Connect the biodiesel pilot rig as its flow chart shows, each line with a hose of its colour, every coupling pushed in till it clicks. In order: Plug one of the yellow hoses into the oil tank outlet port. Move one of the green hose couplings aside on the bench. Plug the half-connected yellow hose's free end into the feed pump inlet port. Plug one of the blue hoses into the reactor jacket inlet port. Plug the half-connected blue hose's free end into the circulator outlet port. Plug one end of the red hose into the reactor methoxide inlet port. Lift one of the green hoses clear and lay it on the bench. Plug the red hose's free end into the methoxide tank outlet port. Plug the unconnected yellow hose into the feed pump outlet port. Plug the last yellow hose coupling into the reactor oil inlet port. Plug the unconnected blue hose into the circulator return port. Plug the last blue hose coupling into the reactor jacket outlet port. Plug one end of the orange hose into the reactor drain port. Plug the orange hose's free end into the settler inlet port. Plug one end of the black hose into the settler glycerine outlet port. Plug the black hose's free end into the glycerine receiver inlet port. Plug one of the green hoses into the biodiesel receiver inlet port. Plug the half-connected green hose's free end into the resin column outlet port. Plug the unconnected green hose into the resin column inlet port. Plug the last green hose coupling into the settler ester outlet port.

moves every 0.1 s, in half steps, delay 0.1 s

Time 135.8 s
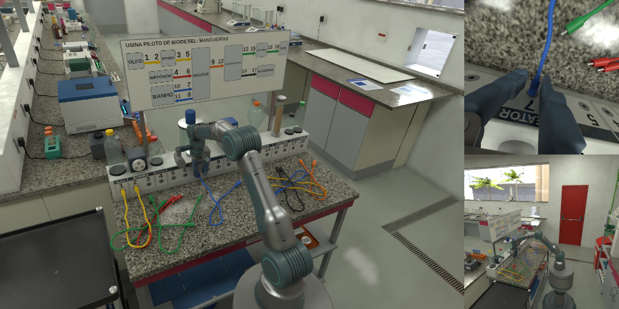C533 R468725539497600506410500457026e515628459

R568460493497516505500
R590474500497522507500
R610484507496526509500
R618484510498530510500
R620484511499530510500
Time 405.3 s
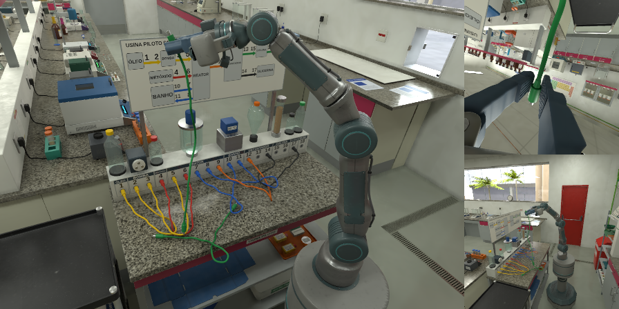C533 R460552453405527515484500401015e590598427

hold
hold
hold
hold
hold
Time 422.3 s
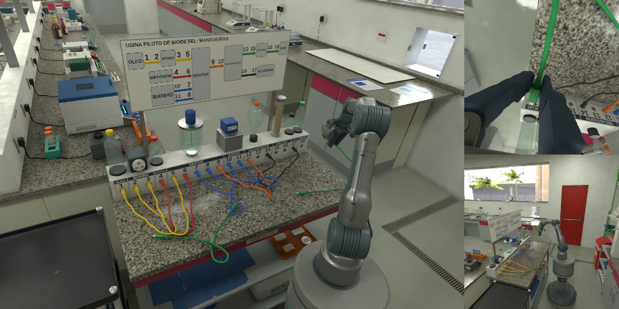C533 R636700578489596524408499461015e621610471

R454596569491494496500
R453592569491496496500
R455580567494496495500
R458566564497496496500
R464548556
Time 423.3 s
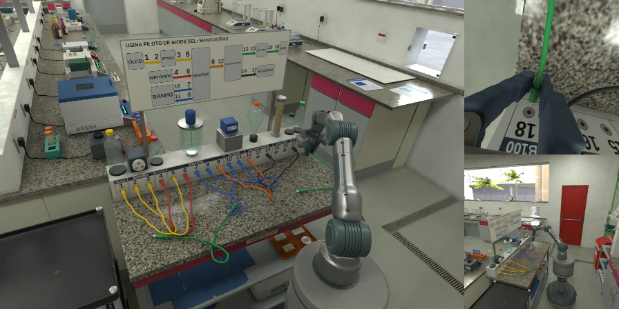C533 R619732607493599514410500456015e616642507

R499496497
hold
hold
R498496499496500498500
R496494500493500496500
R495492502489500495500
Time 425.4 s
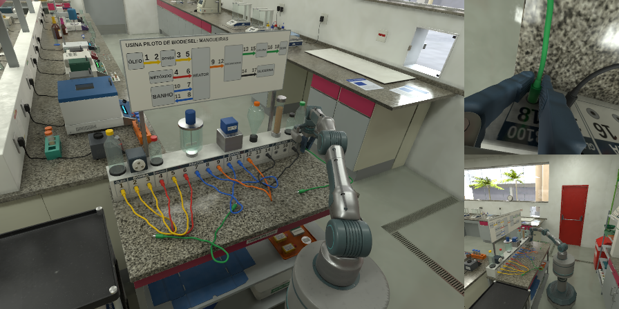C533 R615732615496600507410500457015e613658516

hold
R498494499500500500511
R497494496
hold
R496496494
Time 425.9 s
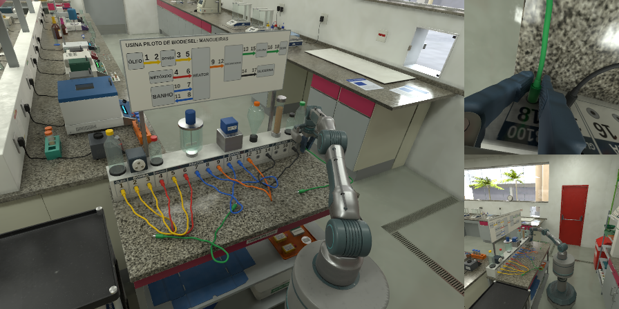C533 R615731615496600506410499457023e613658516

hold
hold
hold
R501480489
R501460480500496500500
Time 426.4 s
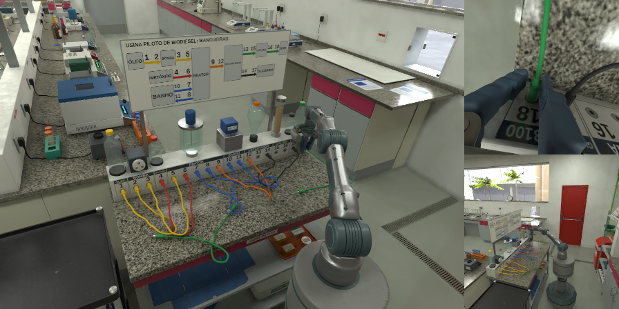C533 R614731614496600506410499457026e613657516

R500444464502490501500
R494444450499480502500
R486450427496466503500
R478460411495452504500
R470466395495442504500
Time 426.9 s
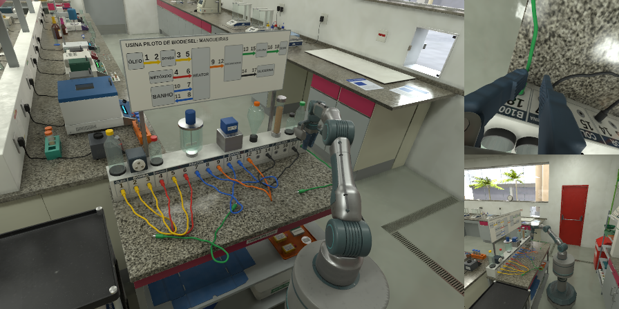C533 R613719602494600505419498441026e613641507

R467466387492436504500
R466468382491432503500
R467468384491432502500
R468466382489432502500
R467466383489432500500
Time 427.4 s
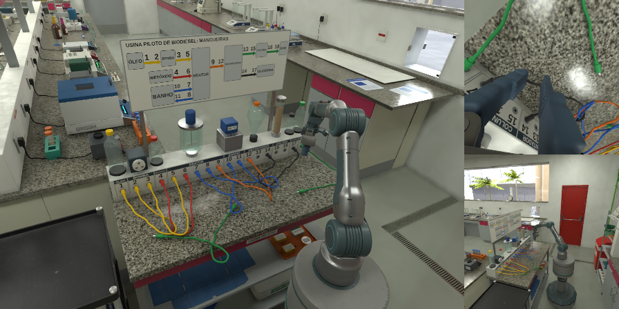C533 R605712574491600495465493406026e610620488

R468468384490434501500
R470468387490436500500
R473470397490442498500
R476474410492448497500
R480480428492456497500
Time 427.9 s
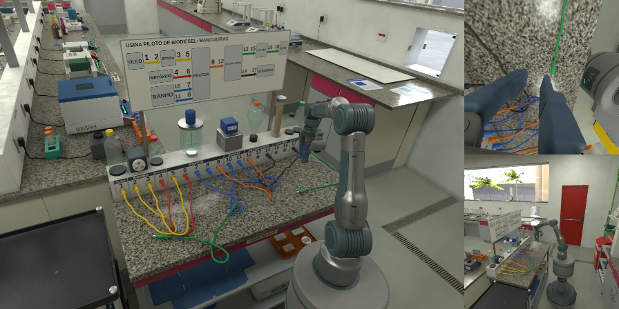C533 R597705546497599485520486403026e606607469

R485482440495466497500
R490486456494476498500
R493488469496484498500
R496494485498490499500
hold
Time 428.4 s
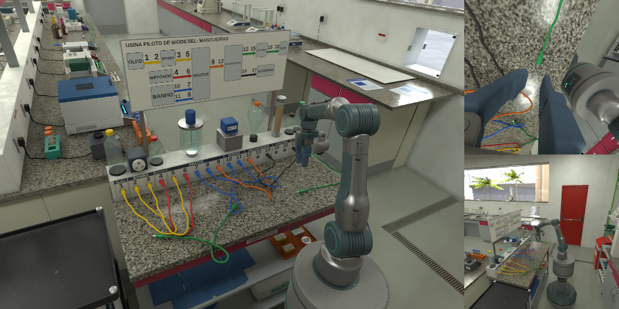C533 R594701534503598482543482412026e604603459

hold
hold
hold
R502516496500502500500
R505538496500506500500
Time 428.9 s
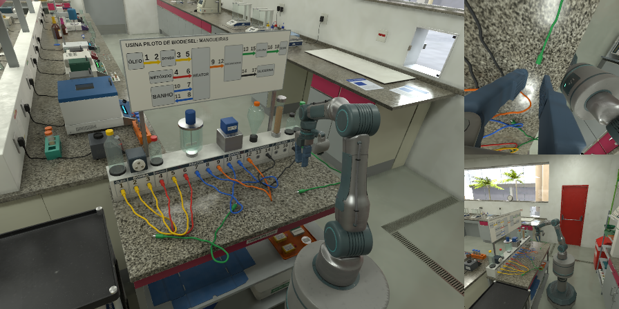C533 R594702534503598482544482412026e604603459

R507562495499508502500
R509572496499508502500
R510570494500506500500
R507558494502506501500
R504542495
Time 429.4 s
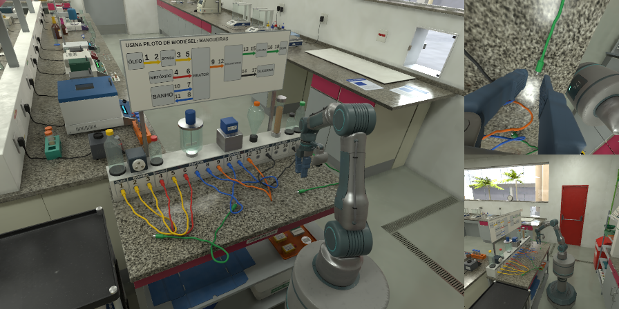C533 R596718533502598481539481410026e604605465

R502528496500504500500
R501512498
hold
hold
hold
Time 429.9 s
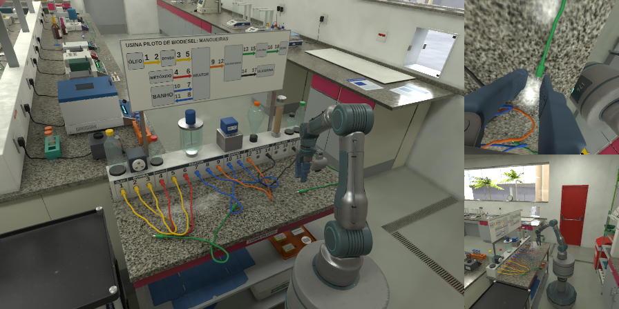C533 R597724533501598481536481409026e604607468

hold
R509516489
R518534482503500499500
R522548479
R518550484
R511548489
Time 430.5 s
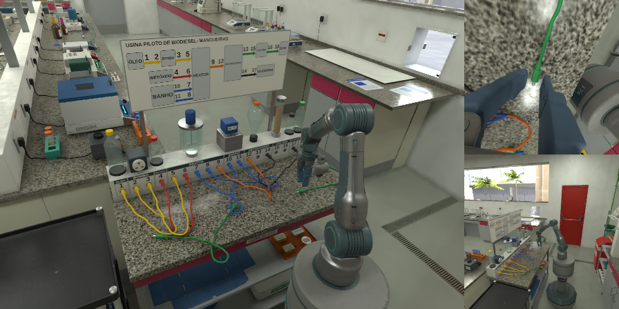C533 R600730530501598482536482409026e605607469

R505542493
R502532496
R502522496
hold
hold
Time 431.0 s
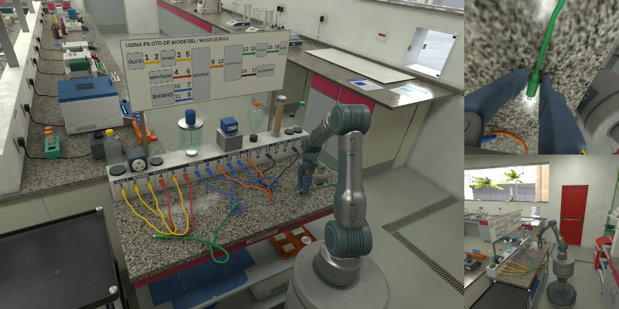C533 R601740529502598481536482409026e605610474

hold
R499500497500500500474
hold
hold
hold
hold
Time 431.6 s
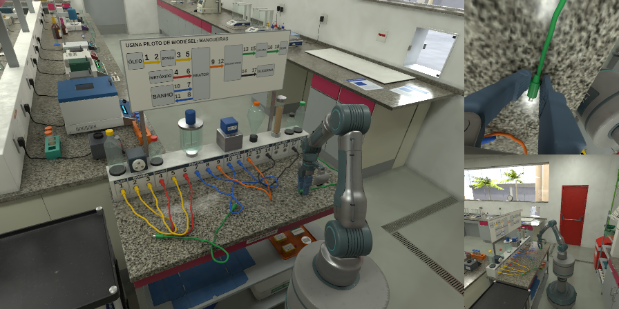C533 R601741529502598482536483408016e605610474

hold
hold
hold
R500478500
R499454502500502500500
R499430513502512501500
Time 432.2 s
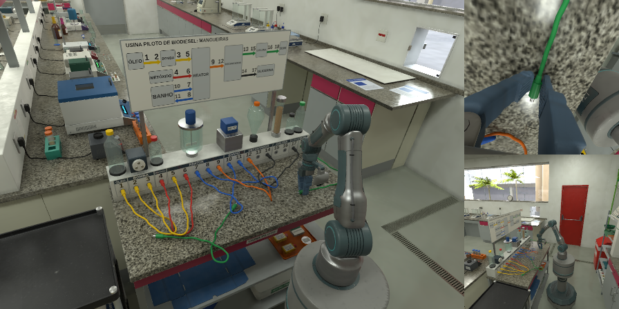C533 R601740529502598482536482409016e605610473

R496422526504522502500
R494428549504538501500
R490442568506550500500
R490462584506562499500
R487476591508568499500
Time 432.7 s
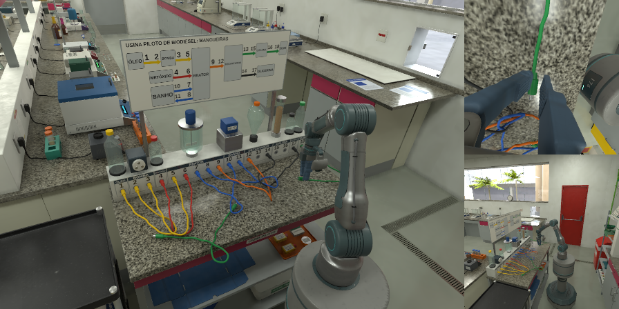C533 R600722539497599485512486402017e606607469

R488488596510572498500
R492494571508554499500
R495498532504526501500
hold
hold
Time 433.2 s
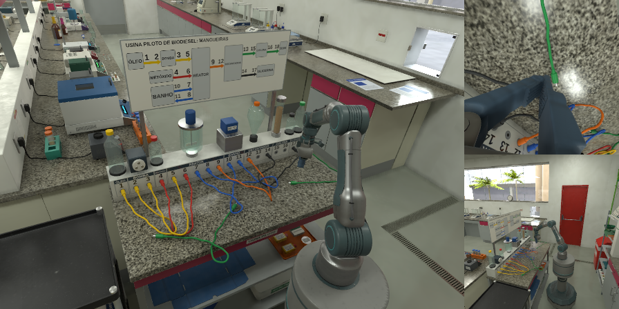C533 R598719558493599493464490407000e607613478

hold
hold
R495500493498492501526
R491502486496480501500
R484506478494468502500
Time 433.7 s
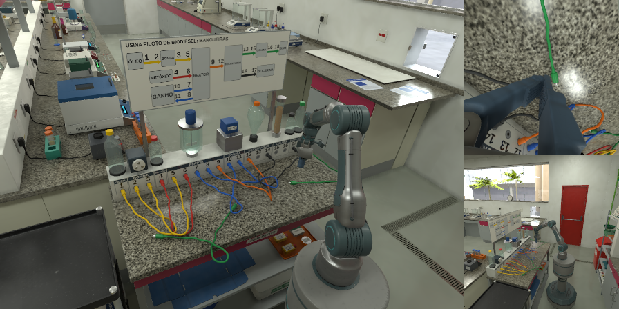C533 R598720557492599493466490406000e607612478

R479510473494460502500
R479510472494456501500
R482510472494458501500
R484508477494464500500
R486506480494472500500
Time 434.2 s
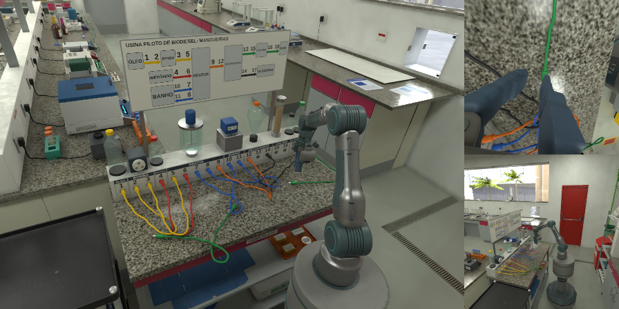C533 R593722552494599485499485401026e604613478

R491504485496480500500
R493502489498486500500
R497500493498492500500
hold
hold
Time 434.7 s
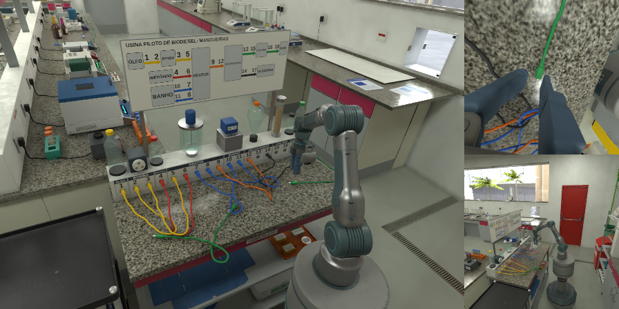C533 R591724549497598482517482403026e602613479

hold
R505514487
R508534477
R511548474
R510550479
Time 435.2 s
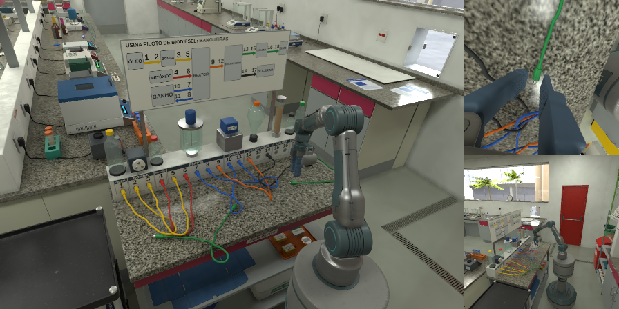C533 R592727547498598481517482403026e603614479

R507546487
R503538493
R501530494
R500520498
R498510498
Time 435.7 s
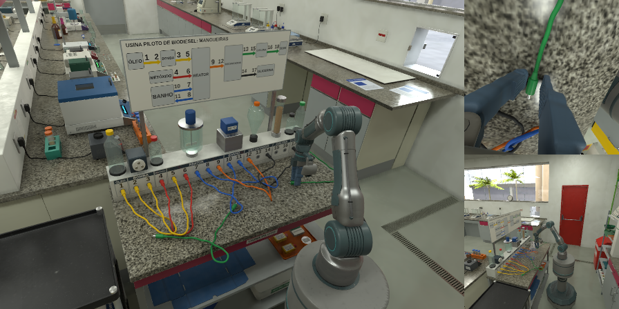C533 R594739544498598481517482403026e603616483

hold
hold
R498500498500500500474
hold
hold
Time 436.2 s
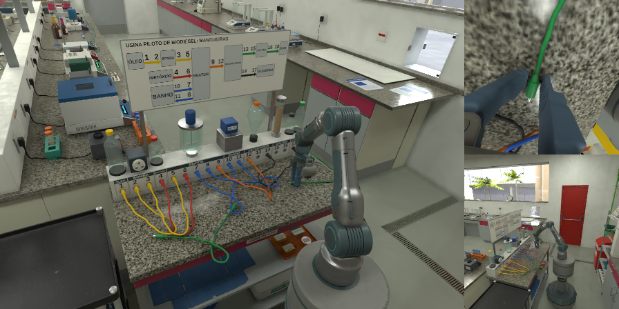C533 R594740544498598482516482403026e603617483

hold
hold
hold
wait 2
R500480498
R500458500502502500500
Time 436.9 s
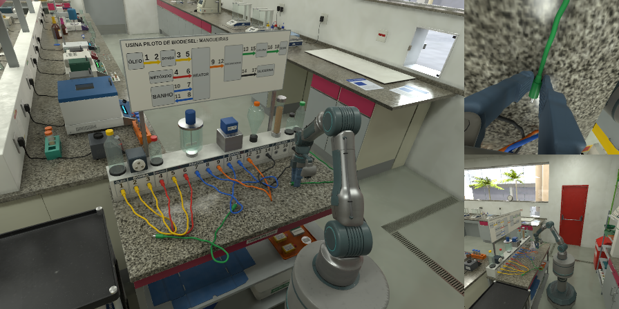C533 R593740544498598481516482403016e603617483

R500434508502508500500
R501424518502518500500
R500428535504532501500
R500440550506544499500
R500456564508556498500
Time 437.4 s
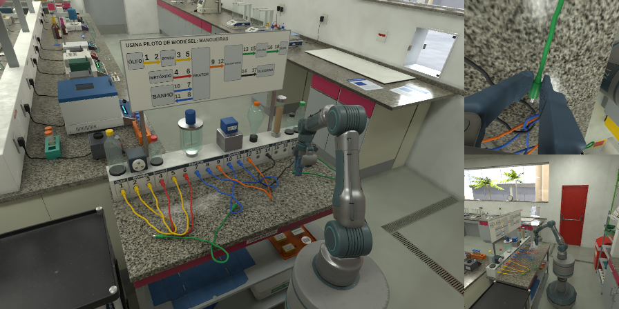C533 R594724549495599485500485401016e604613478

R500470572510562498500
R502484574510566497500
R503492576509566496500
R502500577509566494500
R504504573511564494500
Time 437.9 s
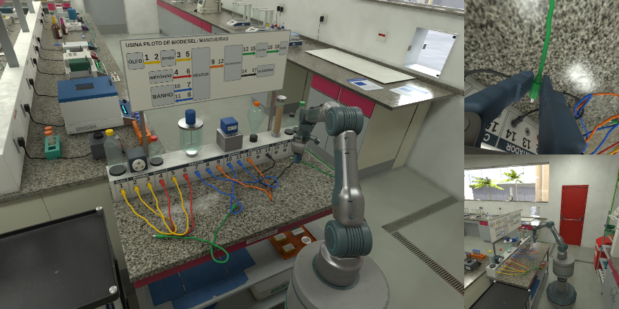C533 R594719569492600495446492416016e605617484

R502508565508558494500
R501512558507550493500
R495522557505542494500
R491528556504532495500
R485530552502520497500
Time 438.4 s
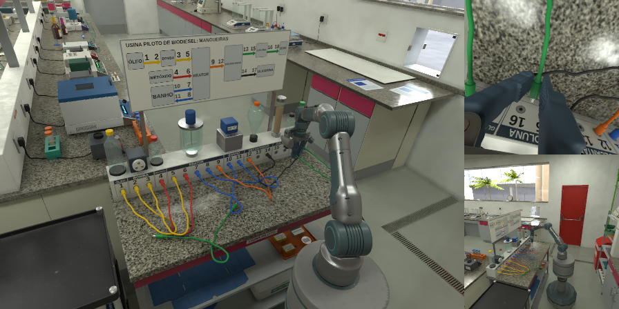C533 R594723586497600502414499449016e603626494

R483528546503510499500
R482520534503504499500
R487512520
R493504510
hold
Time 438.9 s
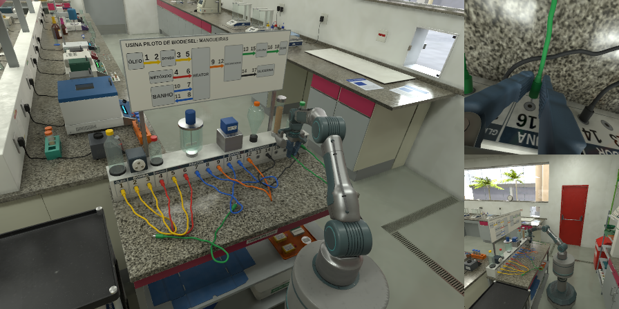C533 R591729595499600503411500455016e601636503

hold
hold
R497496501495502497500
R495496504489504495500
R493498510491504496500
R493498510
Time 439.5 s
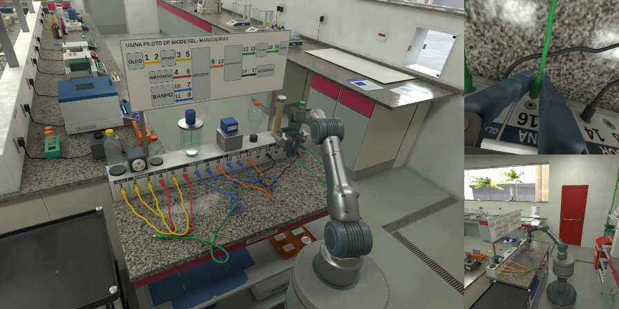C533 R590729596500600500410500456016e600640505

R493496510
R491496509
R490498511
R491496514
R490496515
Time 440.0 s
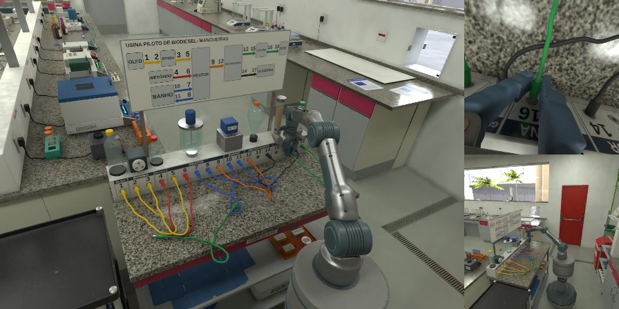C533 R589729599501600498410500457016e599645509

R490496515
R492496516
R492498516
R497496507
R499498502
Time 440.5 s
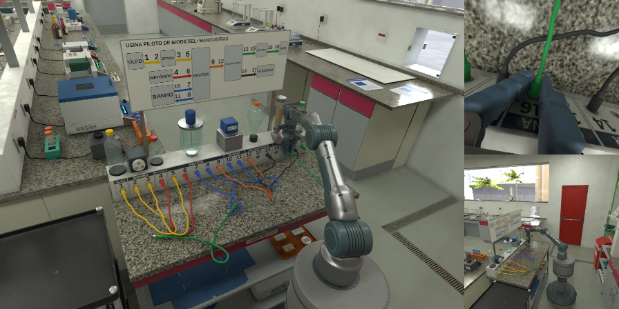C533 R588729602501600497410500457016e598649511

hold
hold
R498496499502500501511
R499496497
R497496496
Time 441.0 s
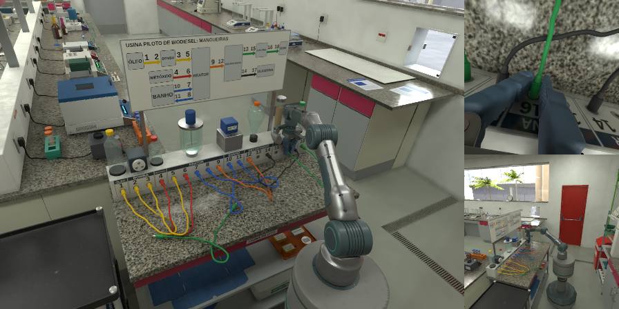C533 R588729602501600498410500457016e598648510

R497496496
hold
R498498495
hold
hold
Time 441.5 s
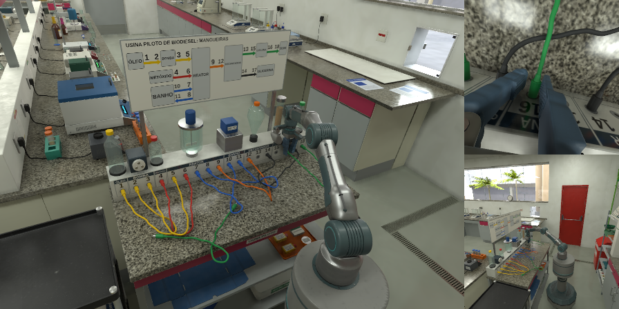C533 R587729601501600498410500457027e598647510

R501476489
R501456480500498500500
R488444465500496500500
R470452452500494500500
R443466436499490502500
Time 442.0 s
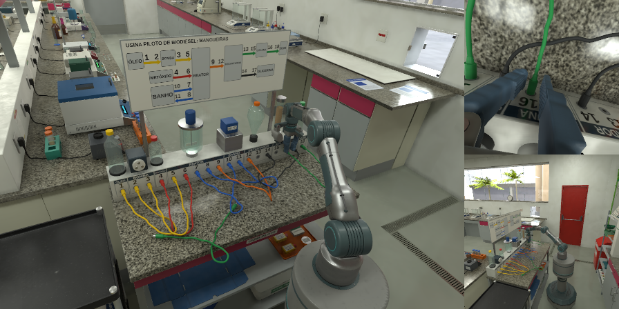C533 R587723598501600498410500456027e598641506

R423480422499484502500
R407490411498482504500
R401492408500480504500
R402492408500480504500
R402490409498480503500
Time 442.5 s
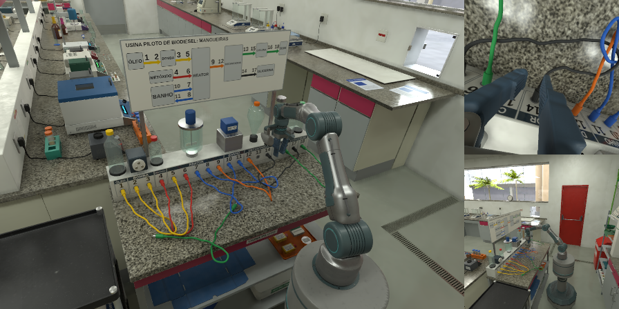C533 R567718578499600498417498444027e591626492

R402492408496482505500
R401492409498482506500
R403492407498482506500
R402492408499480504500
R402492408497480503500
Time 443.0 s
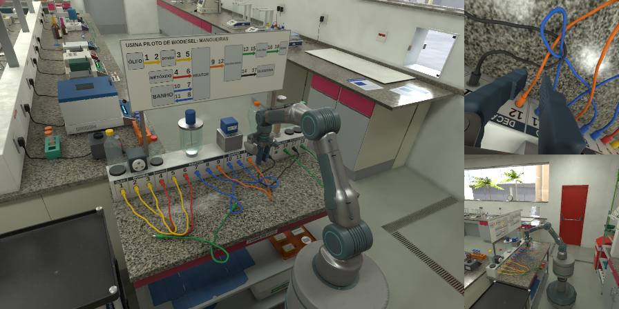C533 R542717555496600497428495431027e582617478

R402492409496480504500
R402492408497482505500
R404492408497482505500
R404490408496482505500
R405492409496480505500
